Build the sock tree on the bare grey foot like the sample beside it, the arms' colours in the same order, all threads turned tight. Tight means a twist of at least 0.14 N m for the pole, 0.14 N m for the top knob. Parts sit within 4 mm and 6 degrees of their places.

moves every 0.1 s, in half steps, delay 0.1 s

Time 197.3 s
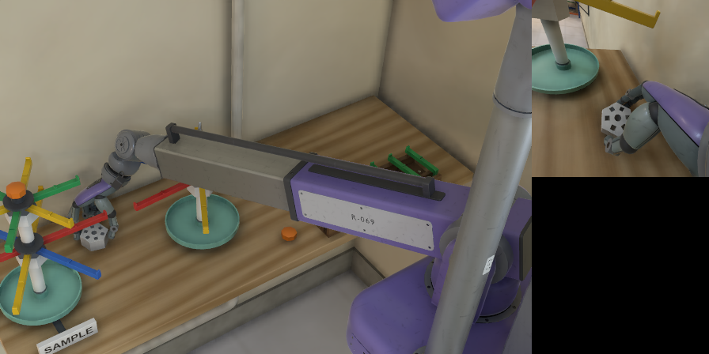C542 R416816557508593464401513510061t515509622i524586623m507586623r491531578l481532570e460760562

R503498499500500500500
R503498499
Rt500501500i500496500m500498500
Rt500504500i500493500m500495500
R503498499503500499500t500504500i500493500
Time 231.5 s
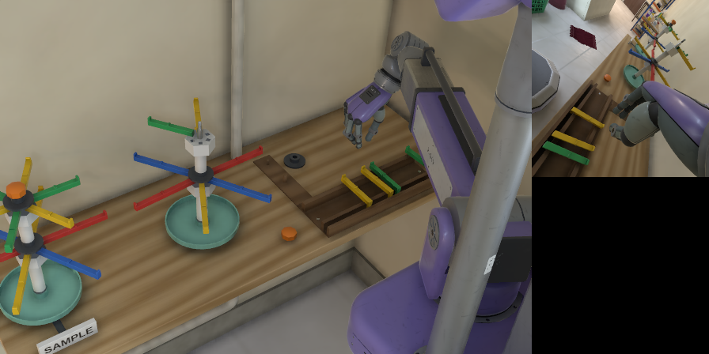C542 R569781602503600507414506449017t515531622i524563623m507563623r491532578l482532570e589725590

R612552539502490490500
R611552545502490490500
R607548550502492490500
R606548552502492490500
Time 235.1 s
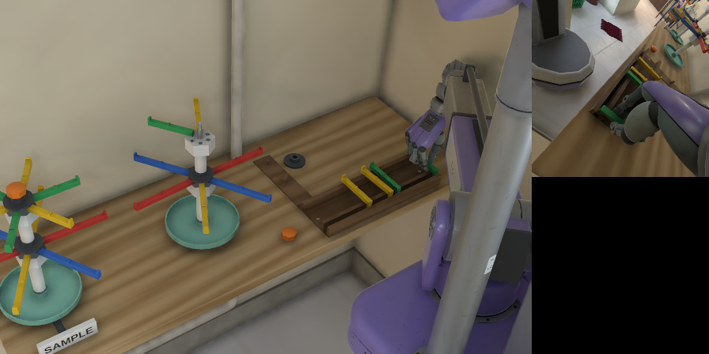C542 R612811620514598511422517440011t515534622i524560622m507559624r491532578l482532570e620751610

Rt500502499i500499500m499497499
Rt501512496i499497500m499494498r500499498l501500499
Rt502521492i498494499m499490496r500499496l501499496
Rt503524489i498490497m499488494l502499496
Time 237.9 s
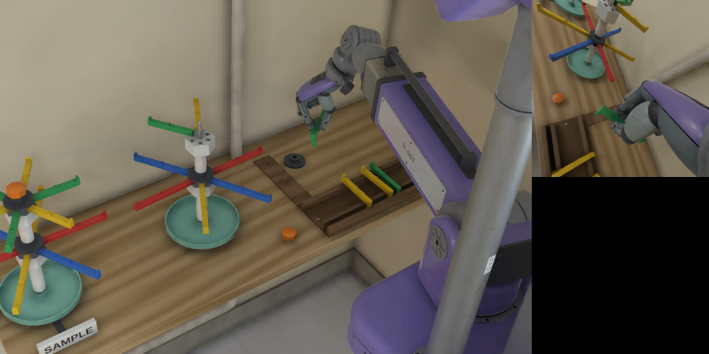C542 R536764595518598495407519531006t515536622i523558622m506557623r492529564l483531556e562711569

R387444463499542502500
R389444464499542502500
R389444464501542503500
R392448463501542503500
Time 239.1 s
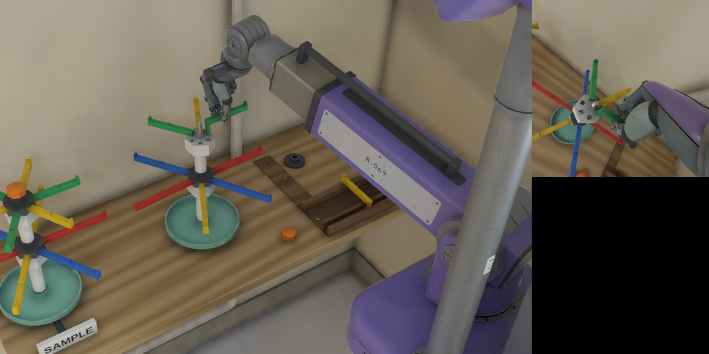C542 R486746578511598486441518579007t514536622i524557622m506558624r492529564l483531556e517696548

hold
R506498501
hold
hold
Rt503522490i498492497m499486493
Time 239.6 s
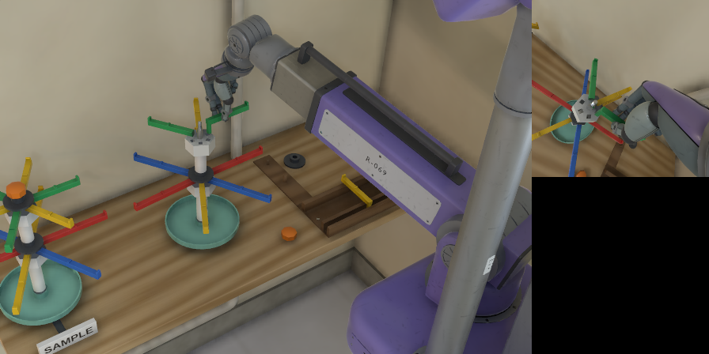C542 R486746578511598486441518579007t514536622i524557622m506558624r492529564l483531556e518696548

hold
hold
hold
hold
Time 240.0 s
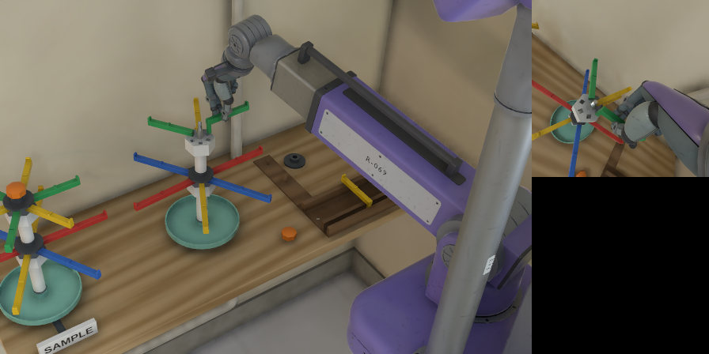C542 R486746578511598486441518578006t514536622i523557622m507558623r492529564l483531556e518696548

hold
R501498498514500504500
R500500496523500508500
R501502494519500506500
R501502498
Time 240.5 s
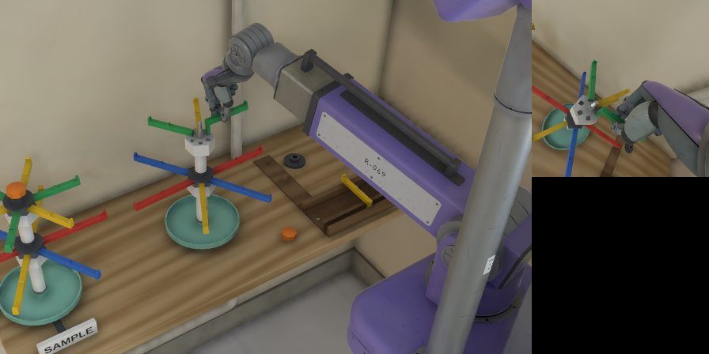C542 R486746577507600495440508580006t514536622i523557622m507558623r492529564l483531556e519697544

R501504503
R502506505
R503510503
R502510501
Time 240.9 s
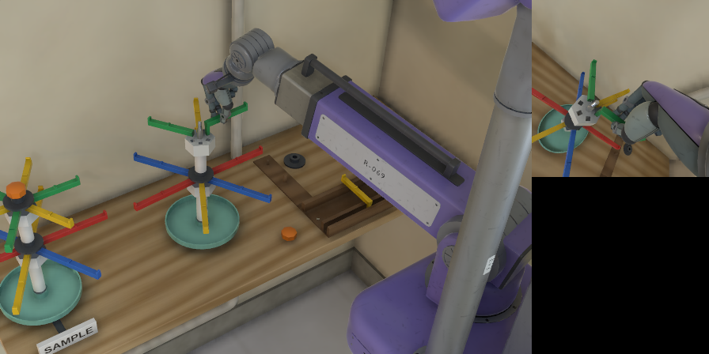C542 R485747578507600497440506580006t514536622i523557622m507558623r492529564l483531556e520699542

R502506501
hold
hold
Rt504522490
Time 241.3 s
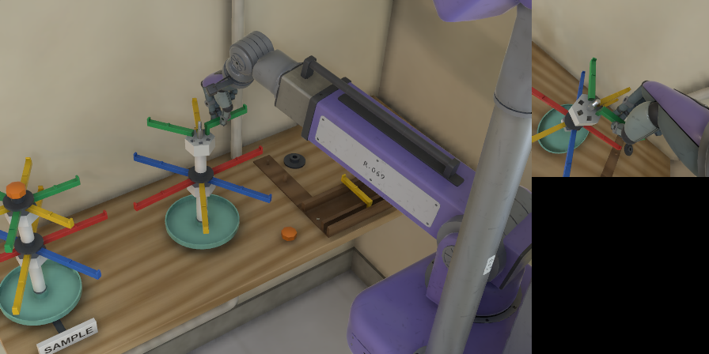C542 R485749578507600497440506580006t514536622i523557622m507558624r492529564l483531556e520700543

R503500499
R503506499502500501500
R503512499
R503516499
R502514501502496501500
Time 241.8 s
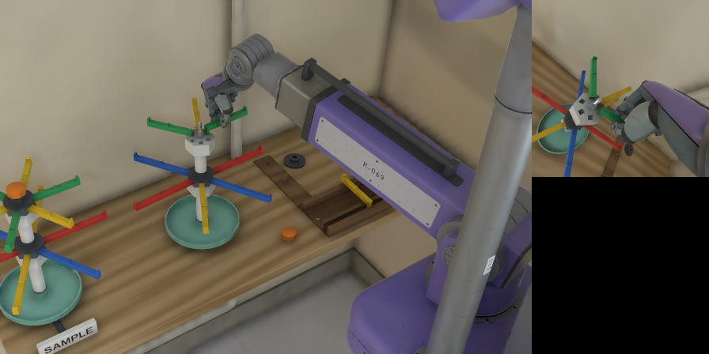C542 R485750578507600498440506580006t514536622i523557622m507558623r492529564l483531556e520702542

R498508505500482500500
R491502509500466500500
R485498515500452500500
R480498515500442500500
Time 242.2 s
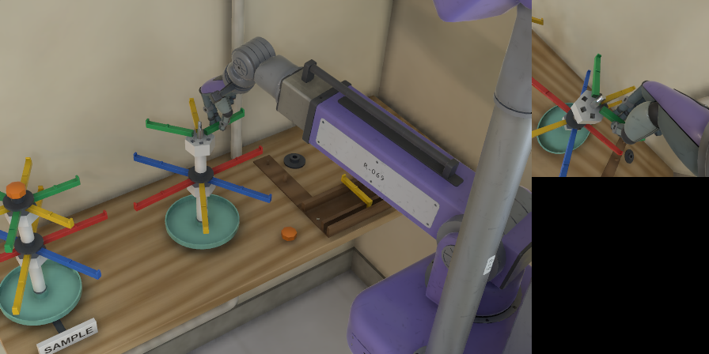C542 R484752579507600499430506572006t514536622i523557622m507558623r492529564l483531556e521704545

R476498514499434502500
R475498511499430502500
R474498508499432502500
R474498504500436500500
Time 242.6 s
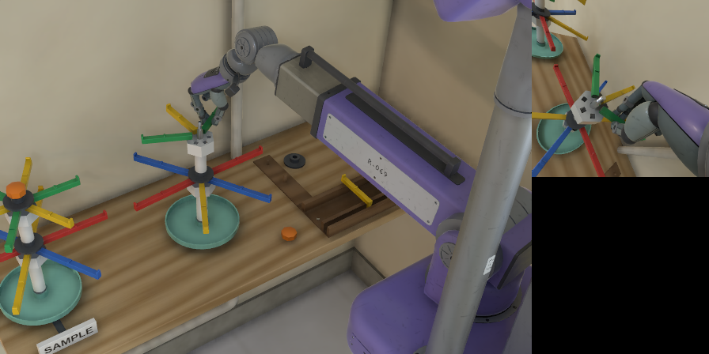C542 R479752582507600502406506533006t514536622i523557622m507558623r492529564l483531556e520703556

R478498501500446500500
R483498499499456502500
R492498499499476502500
R500498500500492500500m499485492
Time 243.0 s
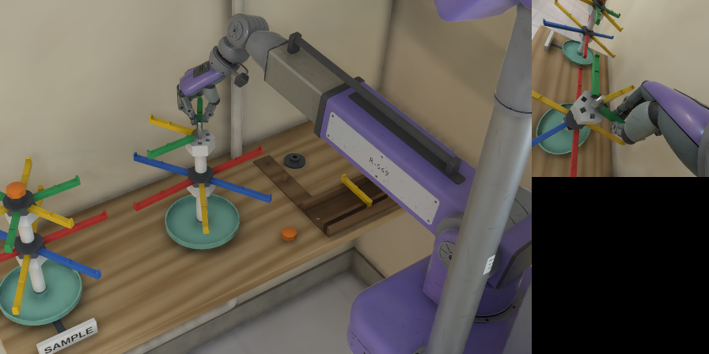C542 R474752582505600505400505493006t514536622i523557622m507558623r492529564l483531556e515703567

hold
hold
hold
Rt502517493i499494498m496488494
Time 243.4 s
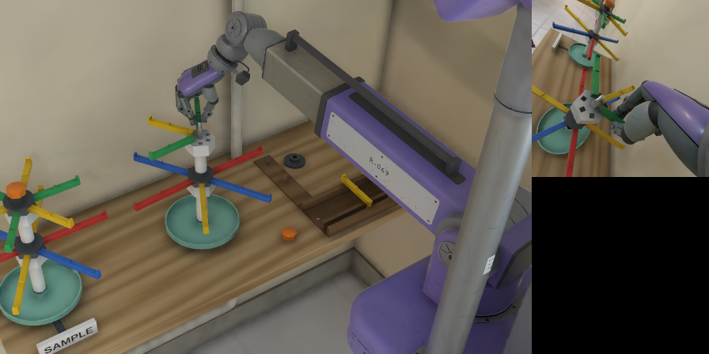C542 R473752582505600505401506489006t515536622i523557622m510557623r492529564l483531556e514703568

R503498499497500501500t501506498i500498499m498496498r500500499
Rt500499500i500501500m500501500r500499500
Rr499500500
Ri500501500m501501500r500500499
Rt500499500r500501500
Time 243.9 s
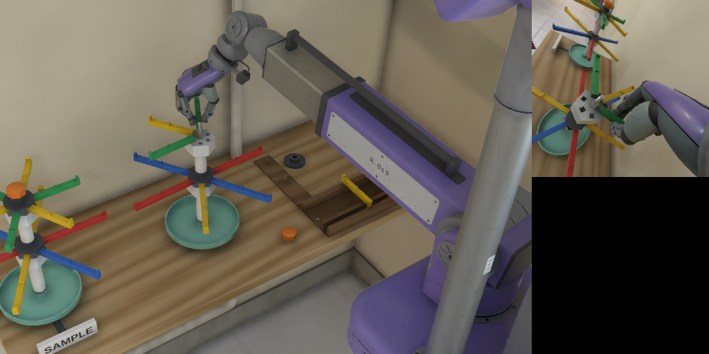C542 R474752582505600503401505489010t515533622i523559622m510559623r492528564l483531556e514703568

R503494499t500497500i500503501m501503500
R504486500503500499500t500496499i499504501m501504499
R517468501502504501500t500497500r500500501l500500501
R535460505501506503500t500499500i500501500m499503499r499500507l500499505
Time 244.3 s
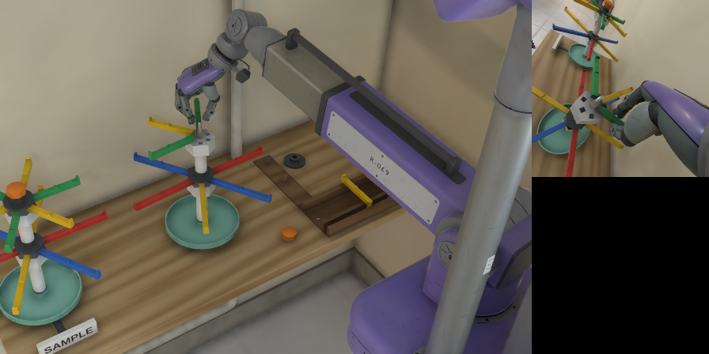C542 R474751582505600504401506489016t515531622i523562623m511562623r492529565l483531557e514702568

R572484510499502502500t500501500i501500500m498502500r499501506l500500509
R605516514497498501500i501500500m497501500r499501505l500500508
R622538515497494501500r500501503l500501508
R624544516499492502500i500501500m498500500r500501503
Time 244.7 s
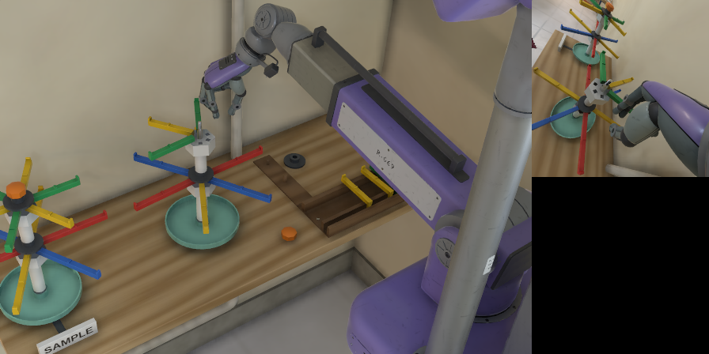C542 R490750585503600503401504490018t515531622i524563623m508564623r492530572l482531564e527700568

R620548516500490500500r500501503l500502505
R620548516498488499500r500501503l500501502
R620550516498488499500r500500502l500501502
R620550516499488497500r500500502l500501502
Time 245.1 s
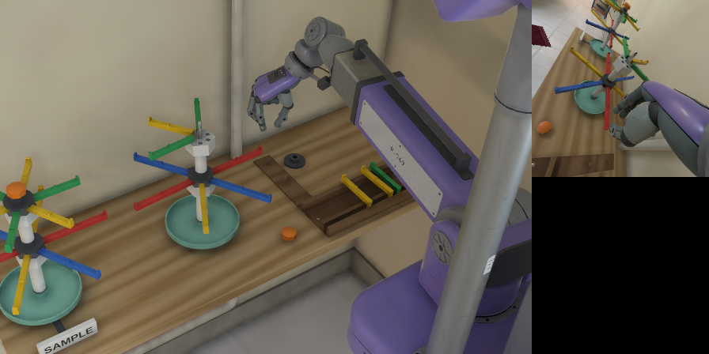C542 R515760588502600503402502483018t515531622i524564623m507564623r492531577l482532569e549709572

R618552516501488498500
R618554516500486500500
R619554518498486499500
R616554519499486497500
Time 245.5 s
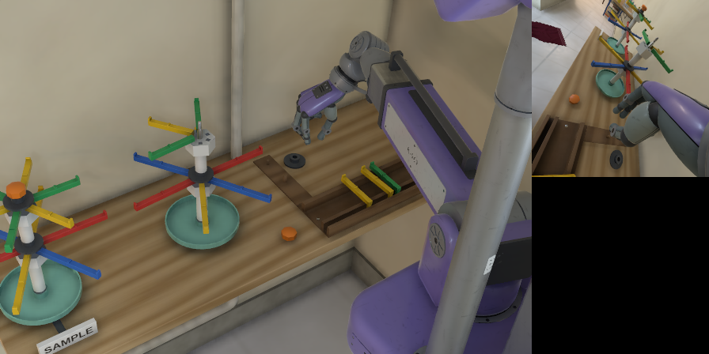C542 R540771591501600503403502474018t515531622i524564623m507564623r492531578l482533570e569718576

R616556519499486497500
R614556520498484499500
R612560524498480499500
R609566527498478499500
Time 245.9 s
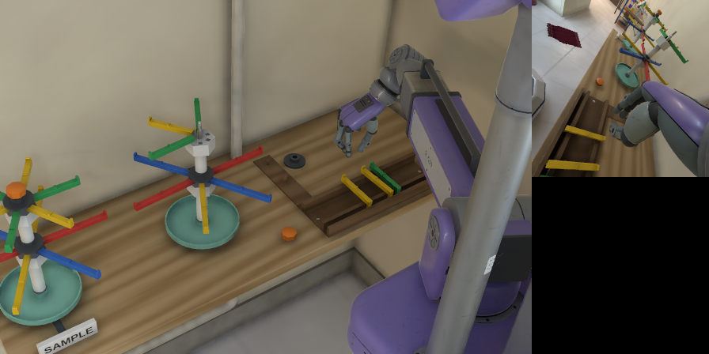C542 R564783596500600502407501464018t515531622i524564623m507564623r492531578l482533570e588728582

R600572532498474499500
R587576535496472498500
R560572527496478498500
R534562517498488499500
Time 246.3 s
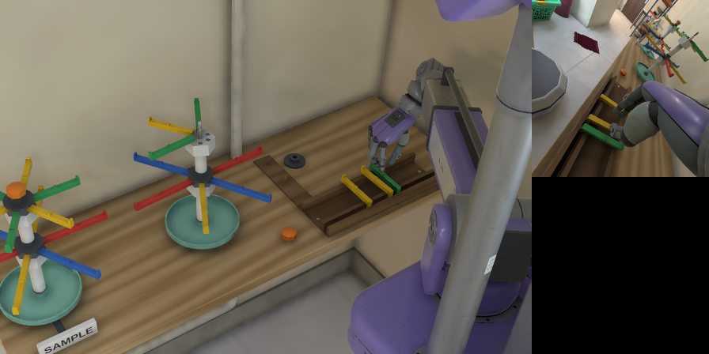C542 R584798602499600500415500448018t515531622i524564623m507564623r492531578l482533570e603741593

R515536507
R504512502501498498500
R500500500
hold
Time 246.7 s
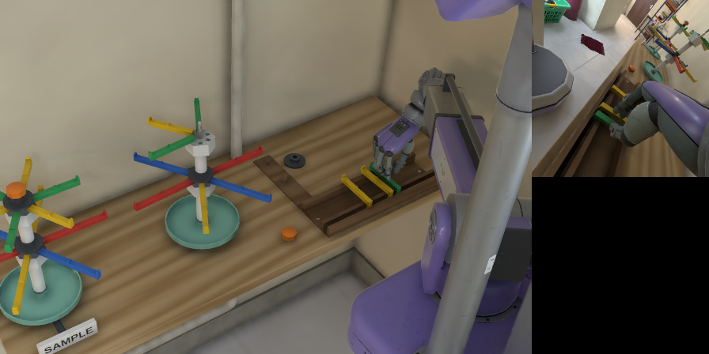C542 R587805603499600500417499444018t515531622i524564623m507564623r492531578l482533570e606749598

hold
hold
R498498499
R496498498
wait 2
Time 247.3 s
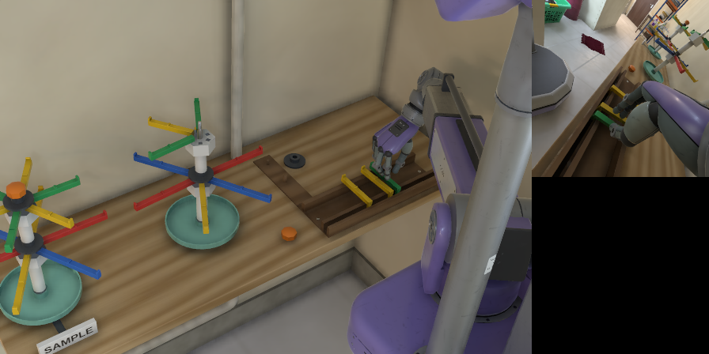C542 R586805603500600500417500444018t515531622i524564623m507564623r492531578l482533570e606749597

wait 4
R504508502
R505516502
R505520502
R503518499
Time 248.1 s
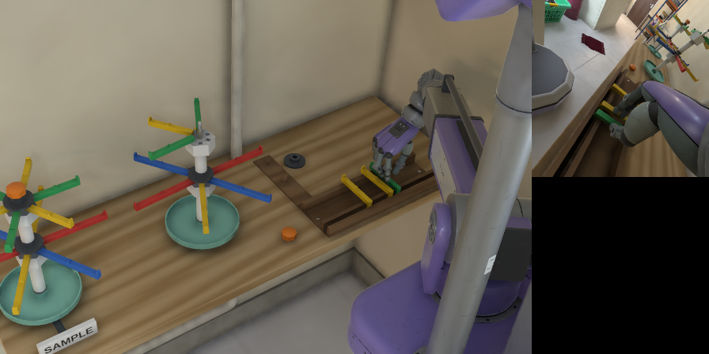C542 R587806604500600500417500444018t515531622i524564623m507564623r492531578l482533570e606750598

R503514499
R504510502
R505508502498500499500
R504506502
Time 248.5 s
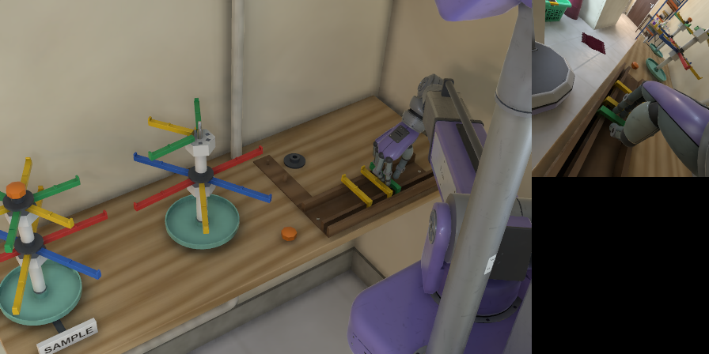C542 R587810604500600500417500444018t515531622i524564623m507564623r492531578l482533570e607753598

hold
R500500500
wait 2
Rt500503500i500497500m500497500
R501500498502500501500t500504500i500496499m500496500
